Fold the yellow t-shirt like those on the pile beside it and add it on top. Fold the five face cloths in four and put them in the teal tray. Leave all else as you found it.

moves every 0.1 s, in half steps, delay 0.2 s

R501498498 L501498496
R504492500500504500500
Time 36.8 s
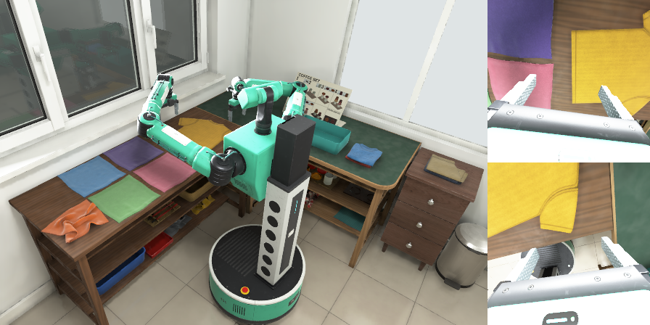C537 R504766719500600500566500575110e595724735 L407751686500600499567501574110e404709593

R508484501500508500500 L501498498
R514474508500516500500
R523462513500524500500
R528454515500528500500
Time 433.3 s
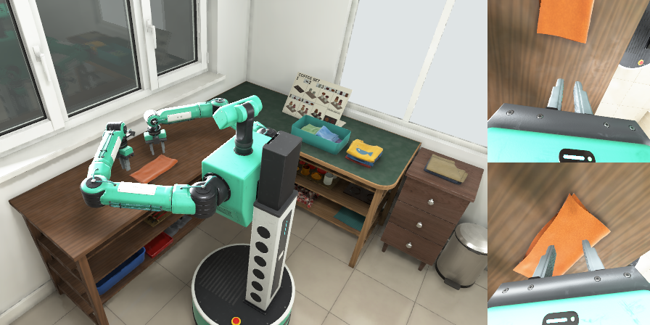C537 R398784640505600501593496536047e480730680 L372769586506600496582492443018e375725494

R497504480499468502503 L508478464503502503500
R499504480499468502500 L507480466503502503500
R497504480499468504504 L507482466501502503500
R497506481499466504500 L508484464501502503500
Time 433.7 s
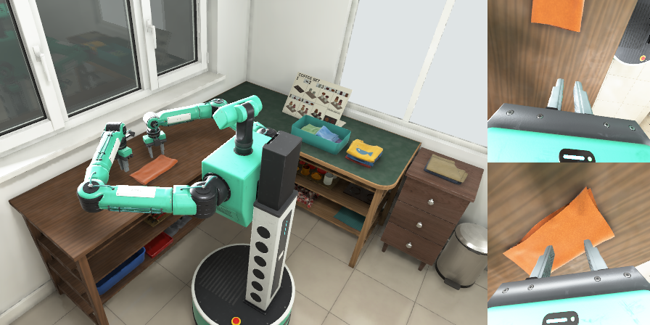C537 R397785636503600501581497558053e478731678 L373764578504600498581496442018e375724486

R496508483499468502500 L508484464503502503500
R496508483499470502500 L509486467501502503500
R495508485499472502503 L507488471501502503500
R497508490499480502500 L507492477501502503500
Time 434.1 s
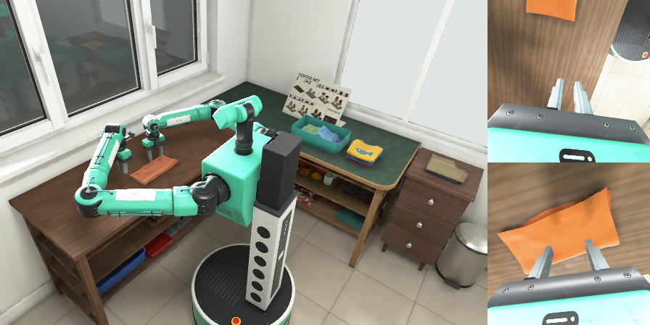C537 R396787632501600501565499576057e477732677 L374761570501600500581499441018e376724478

R498504493497488501500 L506494485
R501502496 L505496493
R503500499500498500500 L503496499
hold
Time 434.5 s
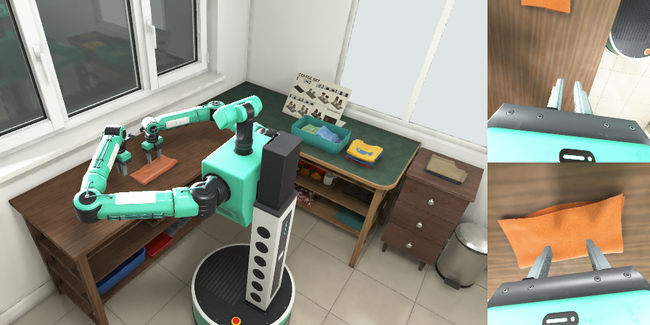C537 R395788630500600499554500584060e476733677 L375760566500600500580500440018e377723474

hold
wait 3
R502498501 L504498501
hold
hold
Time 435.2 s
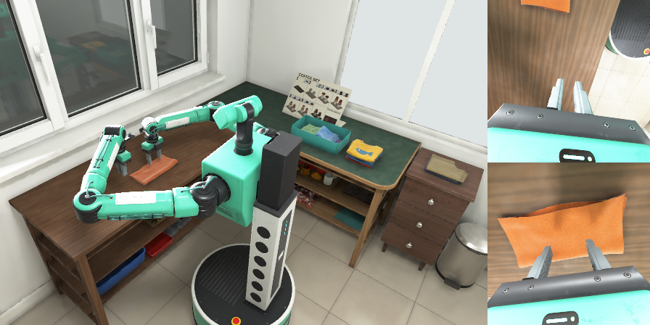C537 R395788630500600500554500584060e476733677 L375760566500600500580500440018e377723474

hold
R500504494
R498512488
R497522486
R497530486
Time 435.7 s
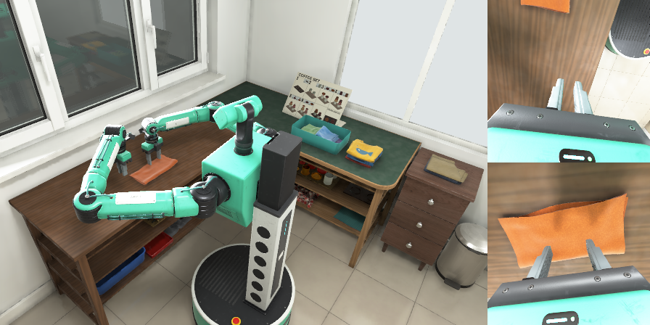C537 R394790629500600500554500584060e475734676 L375760566500600500580500440018e377723474

R497534490501502503500
R499532497
R502526501
R504518501500500500500
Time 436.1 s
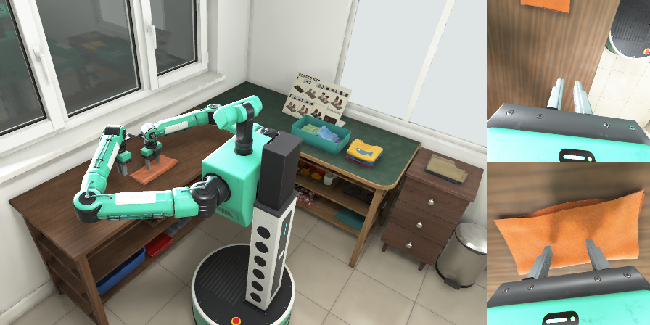C537 R393797627500600500554500584060e474738675 L375760566500600500580500440018e377723474

hold
hold
hold
hold
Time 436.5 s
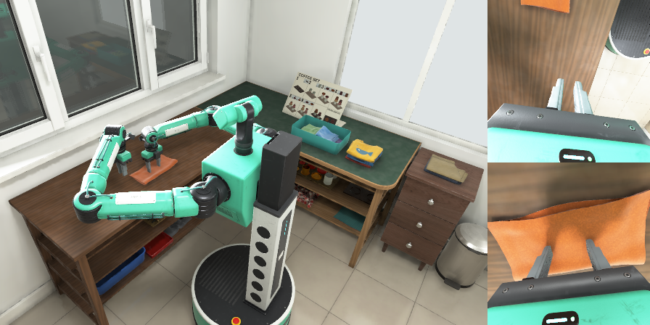C537 R393800627500600500554500584060e474739674 L375760566500600500580500440018e377723474

hold
R502498501
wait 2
R502502501
R502504501
R502506501
R502508501
R503510499
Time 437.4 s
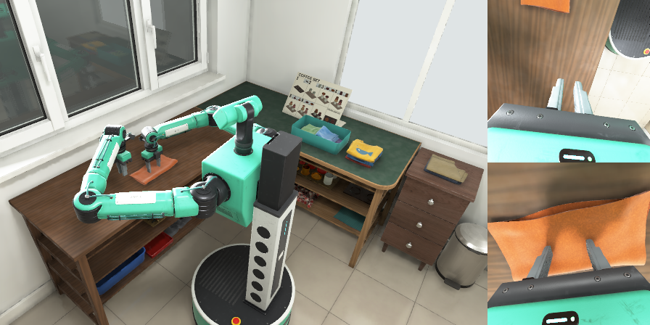C537 R393800627500600500554500584060e474739674 L375760566500600500580500440018e377723474

R503510499
L502498501
hold
R502506501500500500496
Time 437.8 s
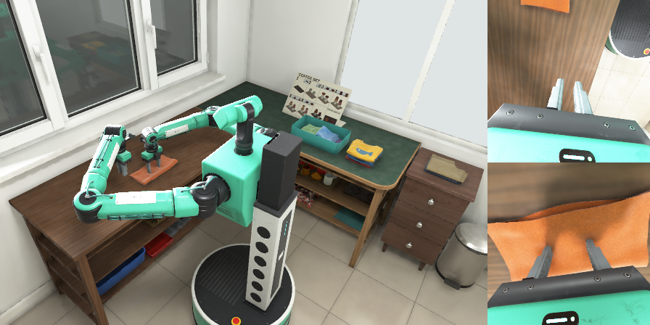C537 R393801627499600500554500584060e474740674 L375760566500600500580500440018e377723474

hold
R504508501500500500497
hold
R504508500498500499497
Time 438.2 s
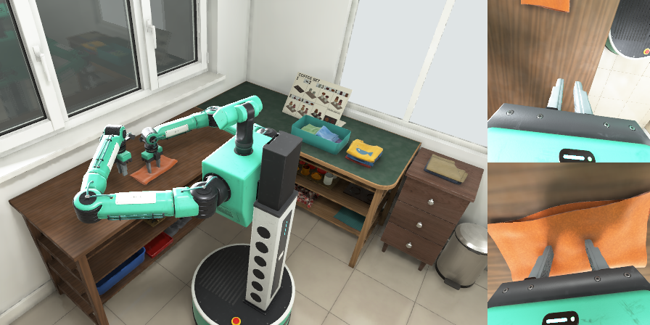C537 R393801627499600500554500584053e474740674 L375760566500600500580500440018e377723474

hold
hold
hold
R504506501501500498495
hold
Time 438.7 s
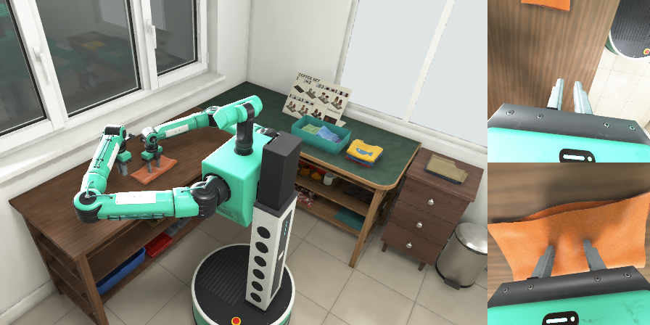C537 R393801627499600500554501584050e474740674 L375760566500600500580500440018e377723474

R503508499500500500497
hold
R504508501500500500497
hold
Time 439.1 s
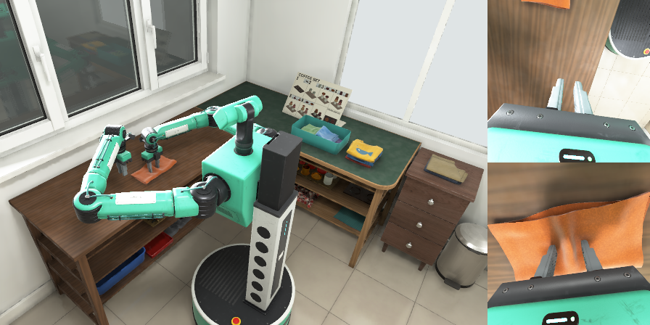C537 R393801627499600500554500584043e474740674 L375760566500600500580500440018e377723474

hold
hold
R504506501500500500495
hold
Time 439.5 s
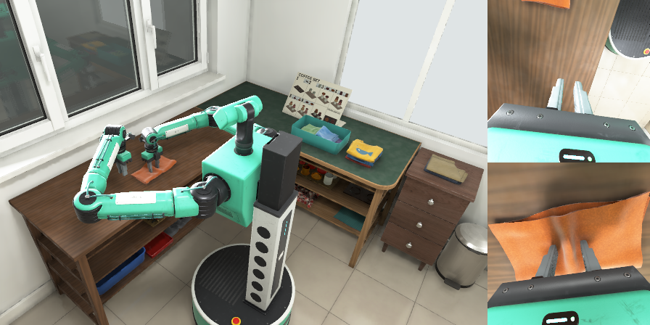C537 R393801627499600500554500584040e474740674 L375760566500600500580500440018e377723474

R503508499
hold
R504508501500500500495
hold
hold
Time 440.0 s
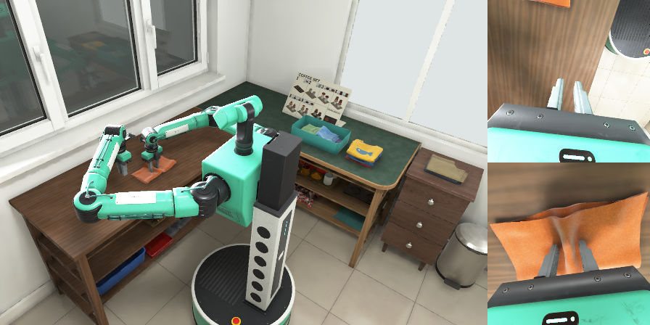C537 R393801627499600500554500584031e474740674 L375760566500600500580500440018e377723474

hold
R504506501499500497494
hold
R503508499500500500500
hold
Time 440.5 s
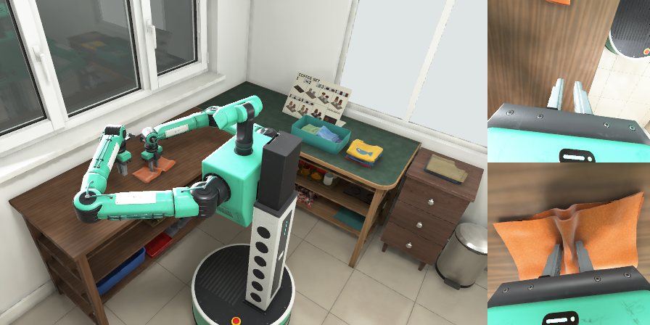C537 R393801627500600500554500584025e474740674 L375760566500600500580500440018e377723474

R504508501500500500495
hold
hold
hold
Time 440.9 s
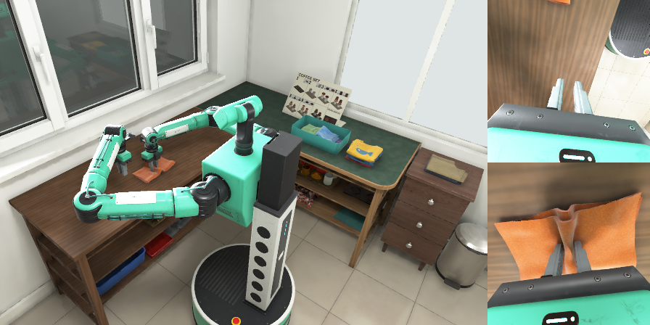C537 R393801627499600500554500584021e474740674 L375760566500600500580500440018e377723474

R503508499500500500494
hold
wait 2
R504508501500500500494
hold
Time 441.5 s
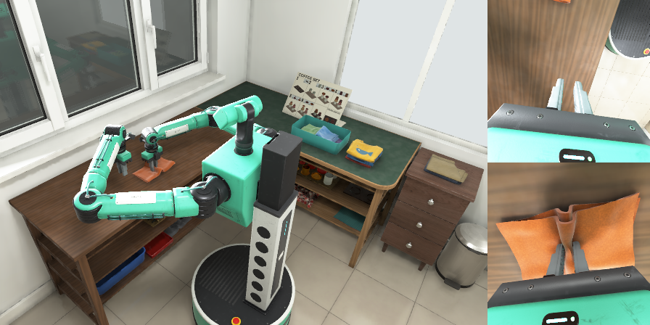C537 R393801627499600500554500584016e474740674 L375760566500600500580500440018e377723474

hold
hold
R504508501501500498495
R504508501501500498504
R504508500500500500490
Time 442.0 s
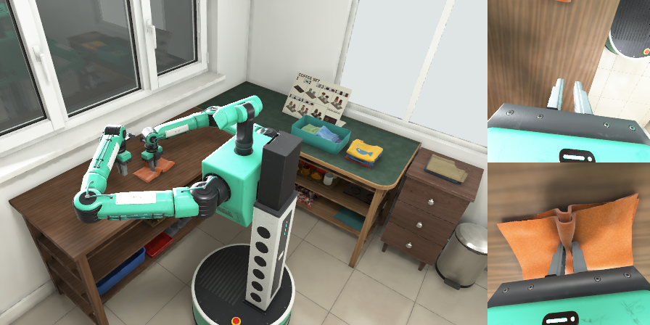C537 R393801627499600500554500584011e474740674 L375760566500600500580500440018e377723474

hold
hold
hold
hold
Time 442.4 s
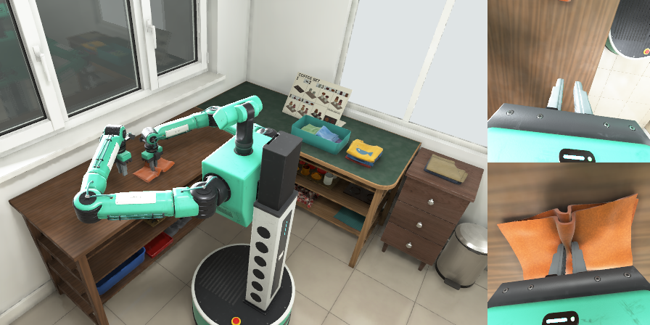C537 R393801627499600500554500584011e474740674 L375760566500600500580500440018e377723474

hold
R504508501
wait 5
R504496501
R504480501501500498500
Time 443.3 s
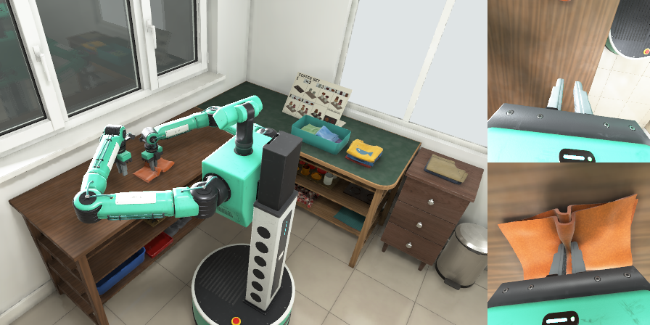C537 R393801627499600500554501584010e474740674 L375760566500600500580500440018e377723474

R502460501499500497500
R503440499
R504428500501502498500
R506424500
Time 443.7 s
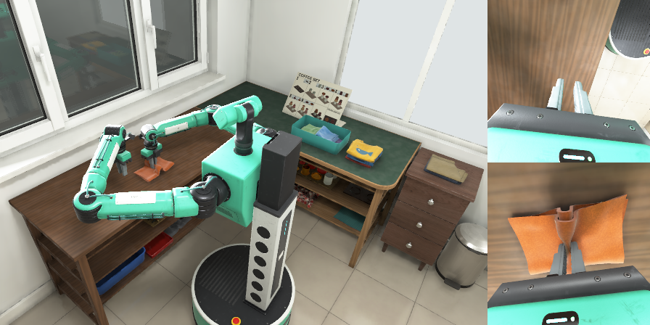C537 R393793627500600500554500584009e474736675 L375760566500600500580500440018e377723474

R508422501
R512422503
R515430506
R519442512500504500500
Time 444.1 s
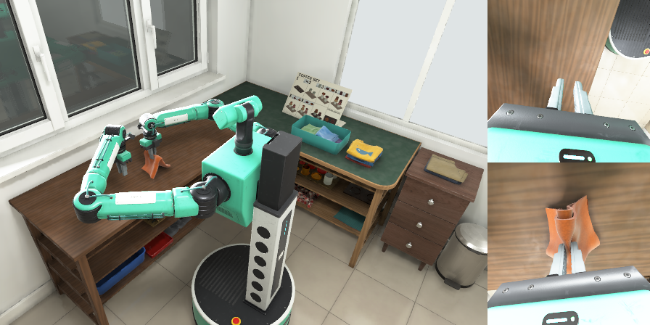C537 R395775627501600500555499584009e475728675 L375760566500600500580500440018e377723474

R525454523500508500500
R533460532500510500500
R543466543498510499500
R550468552498512499500
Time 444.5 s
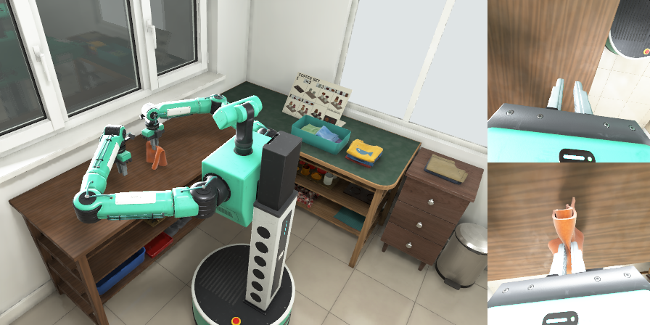C537 R400766632501600500559499581009e480722679 L375760566500600500580500440018e377723474

R555470558500512500500
R556474561500512500500
R555480558500512500500
R553482555500512500500
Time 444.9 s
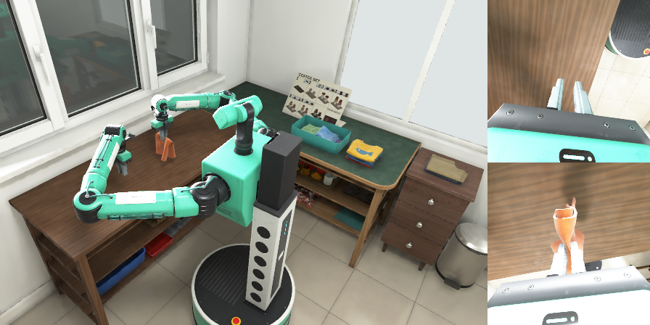C537 R411760644500600500565500576009e492721687 L375760566500600500580500440018e377723474

R552484553501514498500
R551486550501514498500
R549486549500514500500e556496522
R552486548500514500500e557496520
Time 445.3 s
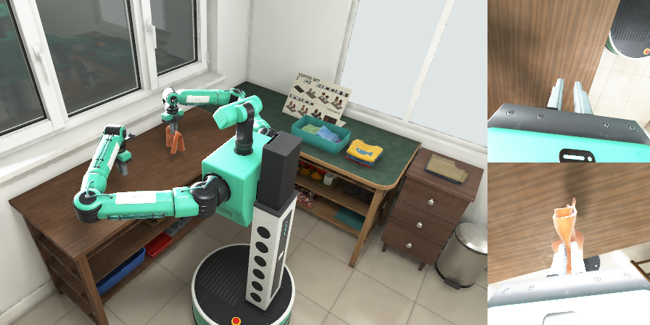C537 R423757657501600500573500569009e505720693 L375760566500600500580500440018e377723474

R554488549500516500500e555500517
R554490549500516500500e556504516
R554490549500514500500e555504513
R555492547500514500500e556504511
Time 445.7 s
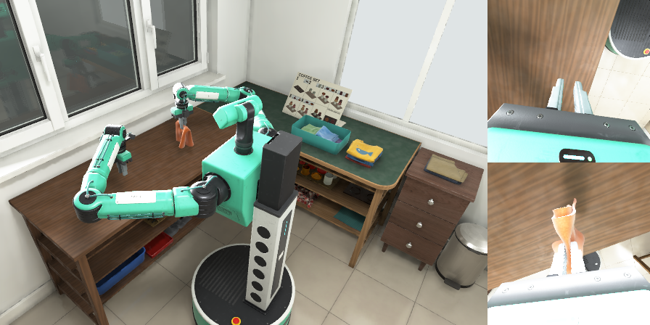C537 R433755667500600500579500561009e519720698 L375760566500600500580500440018e377723474

R551494546500514500500e557500509
R547494540500512500500
R536496529500510500500
R524498520
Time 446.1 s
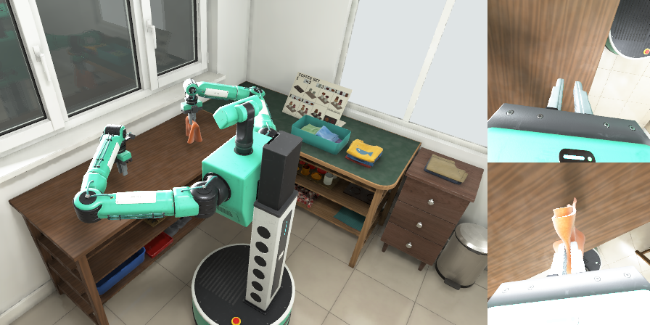C537 R444754677500600500584500554009e532720700 L375759566500600500580500440018e377723474

R512498509501504498500
R504498501
hold
hold
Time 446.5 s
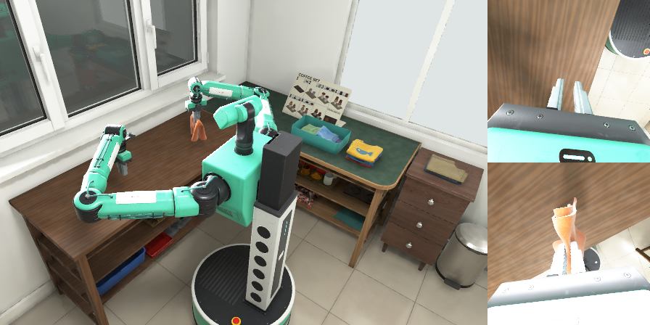C537 R447754680501600500586499552009e535721700 L375760566500600500580500440018e377723474

R503498499
hold
hold
hold
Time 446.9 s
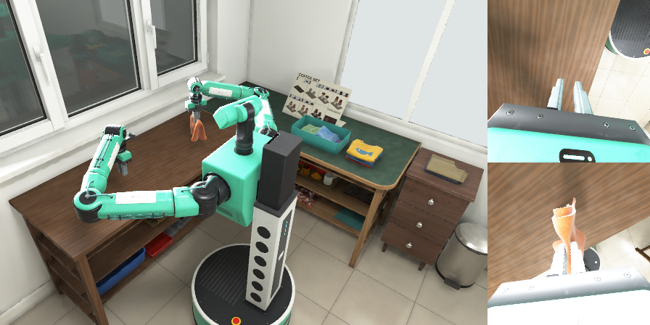C537 R447754680501600500586499552009e535721700 L375760566500600500580500440018e377723474

hold
hold
hold
hold
hold
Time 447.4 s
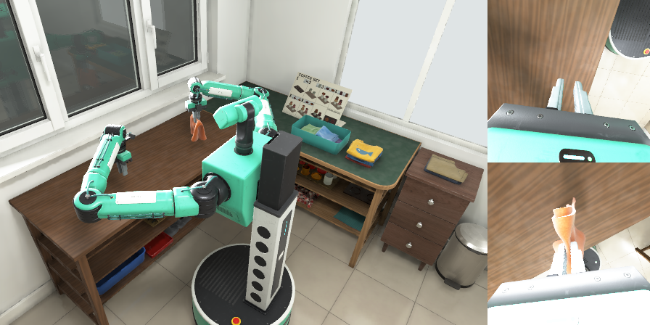C537 R447754680501600500586499552009e535721700 L375760566500600500580500440018e377723474

hold
R512498507499504502500
R526496517499508502500
R540496529500512500500
R552494538500514500500
R560494543500516500500
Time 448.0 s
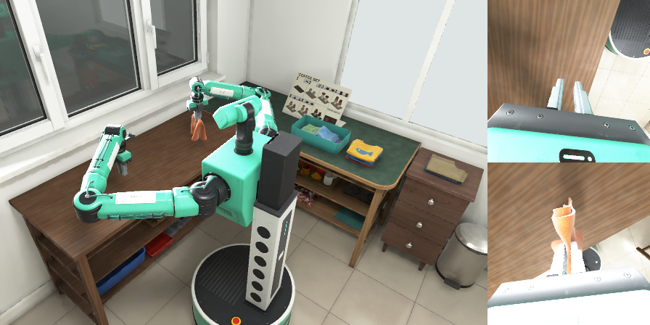C537 R450753682500600499587500548009e541722700 L375760566500600500580500440018e377723474

R563496546500516500500
R565496547500516500500
R566496545500518500500
R567496543500518500500
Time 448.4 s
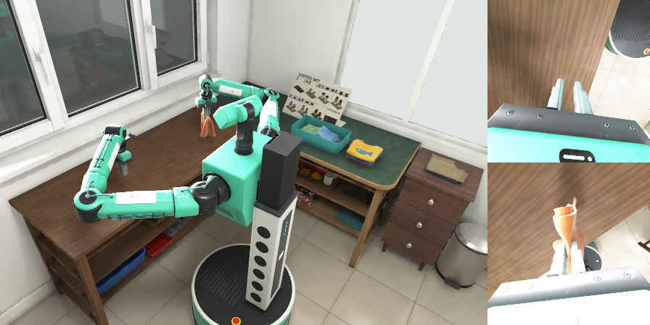C537 R463753692500600499592500539009e555724700 L375759566500600500580500440018e377723474

R567498543502516501500
R565498543502516501500
R565496543500518500500
R567496542500518500500
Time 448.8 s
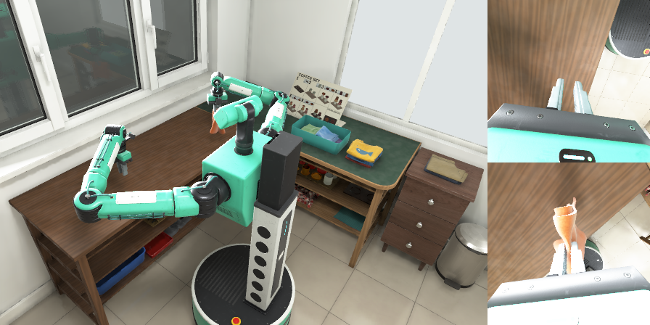C537 R478753702500600500596500527009e569726697 L375760566500600500580500440018e377723474

R567498542501516498500
R567498542501516498500
R566498539500518500500
R566496539502518501500
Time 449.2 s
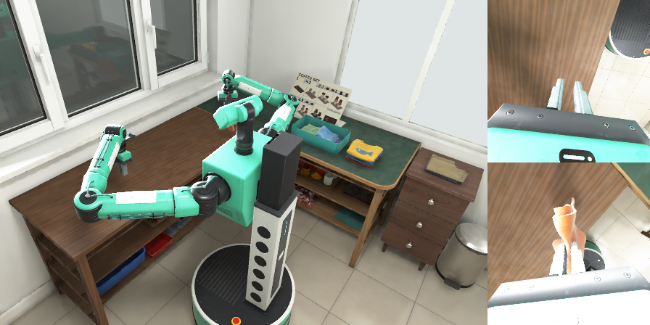C537 R492752712500600499599500515009e580727693 L375759566500600500580500440018e377723474

R566496539502518501500
R567498537500516500500
R569498538500516500500
R568498540502518505500
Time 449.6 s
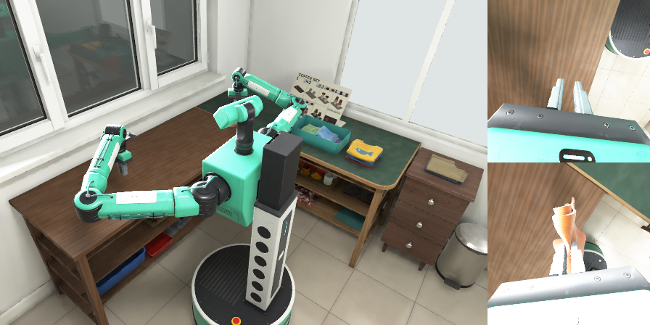C537 R508752722499600500600501502009e590729688 L375759567500600500580500440018e377723474

R566498539503518510500
R567498537504518512500e541514473 Le499500504
R567500537505518510500
R566500539505516510500
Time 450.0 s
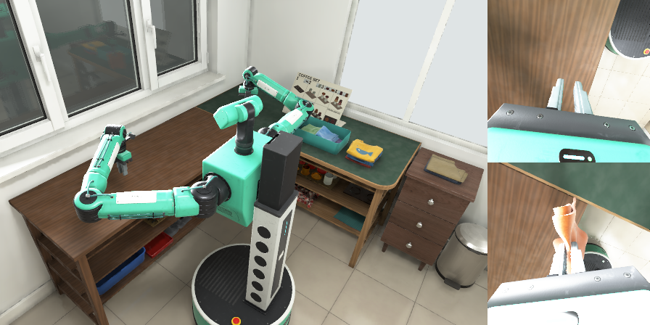C537 R521753730495600501599505491008e600730682 L375759567500600500580500440018e377723475

R569500538504516512500
R570502536504518512500
R570502536503518510500e527510474
R570502536503518510500e524512477
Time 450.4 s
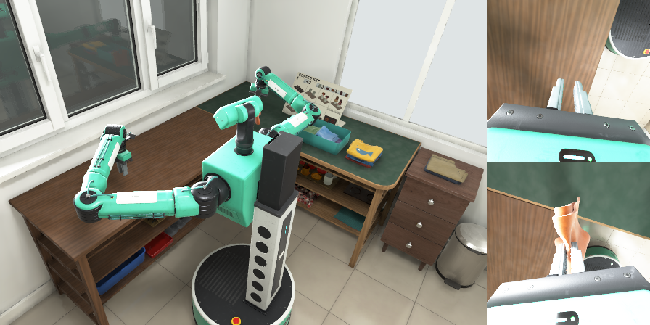C537 R536753739486599504597514479008e608732675 L375759567500600500580500440018e377723474

R569504533504518512500e525514475
R570504530504516512500
R571504528504516512500
R571504526505518510500
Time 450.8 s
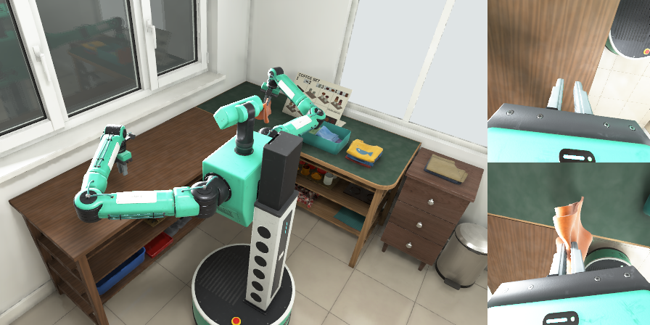C537 R553755748478597509591524466008e613735670 L375760567500600500580500440018e377723474

R570504525505518510500
R570506523506516513500e517518479
R573510522509516516500
R576514521511514517500
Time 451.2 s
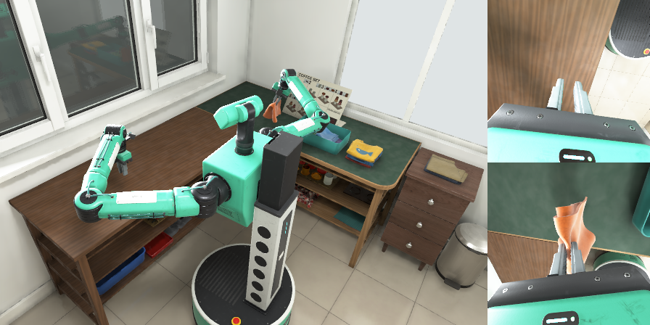C537 R569756754471595515584532457008e618737665 L375759566500600500580500440018e377723474

R578516515511514517500
R574516508511514517500
R571516500511514517500
R567512488509510514500e521530463
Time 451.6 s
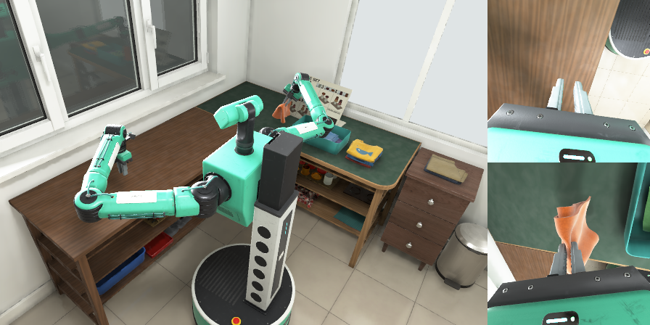C537 R583760758463590524576544452008e623742657 L375759567500600500580500440018e377723474

R566510474508506512500e521534459
R561506466507502509500e520530454
R555504464505500509500e518522460
R542502469503500508500
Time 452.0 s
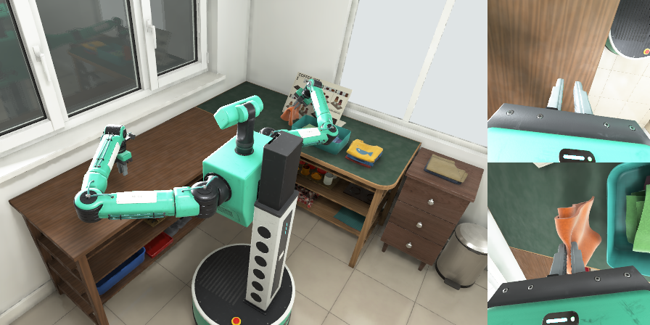C537 R598763755456584532568554451008e628748648 L375760567500600500580500440018e377723475

R528500477
R513498488501500503500
hold
hold
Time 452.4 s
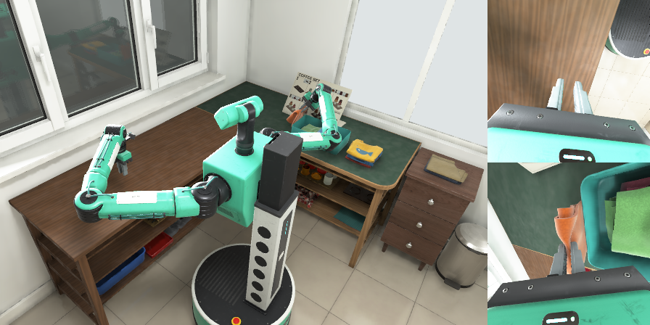C537 R606764749453582533566557452008e630750643 L375759567500600500580500440018e377723475

hold
hold
R500496496
R500496494
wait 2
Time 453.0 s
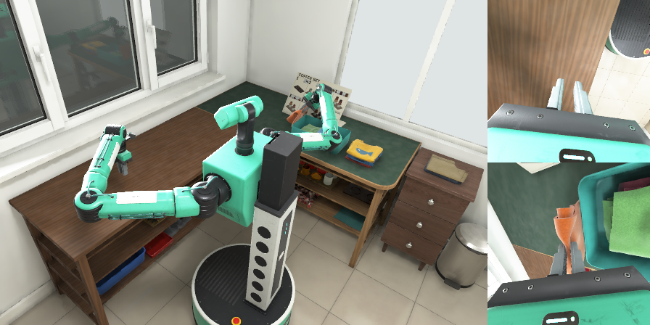C537 R606764749453582533566557452008e630750642 L375759567500600500580500440018e377723475

R499498497
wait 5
R507498494
R513500490502500501500
R519502484
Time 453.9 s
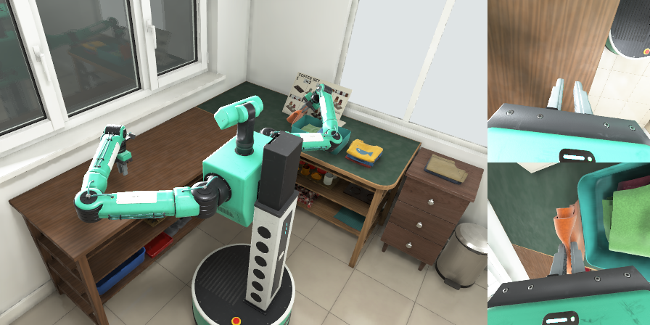C537 R606764748453582533566557452008e631750642 L375760567500600500580500440018e377723475

R523506479
R528510479
R528512479502500501500e505512483
R528514479e503516482
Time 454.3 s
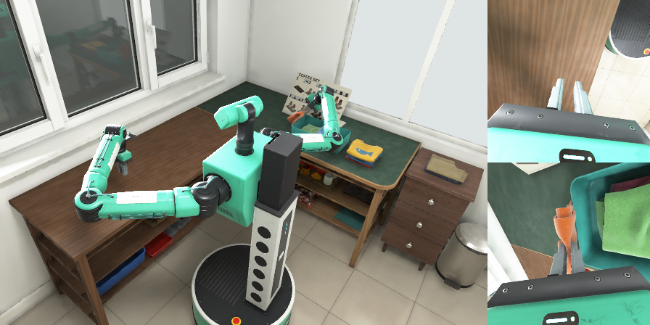C537 R611766745453582534566558452008e632751638 L375759566500600500580500440018e377723475

R528516479e503516482
R525518480
R525520480
R525522480
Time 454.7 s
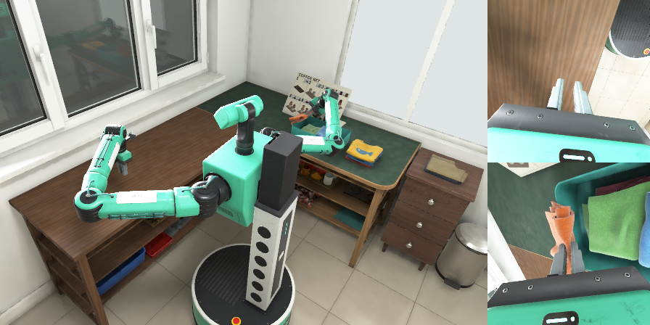C537 R616769741453582534567558453008e633754634 L375760567500600500580500440018e377723475

R525522480
R524522482
R523522481
R523522479
